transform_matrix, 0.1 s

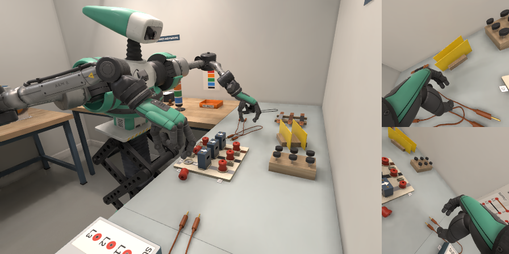R 459 -326 991, -1 0 -100, 94 34 -1, 38, tips 15 20 124, 23 73 126, 6 74 125, -10 40 66, -21 39 60. L 494 254 887, 2 -1 -100, -94 -35 -2, 39, tips 15 -20 124, 24 -74 125, 6 -74 125, -10 -40 66, -21 -39 59. Base. Camera 718 -676 1216, -47 81 -36, 87 49 -6
right matrix: -0.342 0.940 -0.011 0.459 0.940 0.342 -0.001 -0.326 0.003 -0.011 -1.000 0.991; gripper: 0.038; thumb: 0.015 0.020 0.124; index: 0.023 0.073 0.126; middle: 0.006 0.074 0.125; ring: -0.010 0.040 0.066; little: -0.021 0.039 0.060
left matrix: 0.352 -0.936 0.018 0.494 -0.936 -0.352 -0.006 0.254 0.012 -0.015 -1.000 0.887; gripper: 0.039; thumb: 0.015 -0.020 0.124; index: 0.024 -0.074 0.125; middle: 0.006 -0.074 0.125; ring: -0.010 -0.040 0.066; little: -0.021 -0.039 0.059
base: 0.000 0.000 0.000

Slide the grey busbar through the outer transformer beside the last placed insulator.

right matrix: -0.342 0.940 -0.011 0.458 0.940 0.342 -0.002 -0.326 0.002 -0.011 -1.000 0.991
left matrix: 0.278 -0.961 0.015 0.518 -0.961 -0.278 -0.008 0.316 0.012 -0.012 -1.000 0.881; index: 0.024 -0.075 0.125; little: -0.021 -0.039 0.060
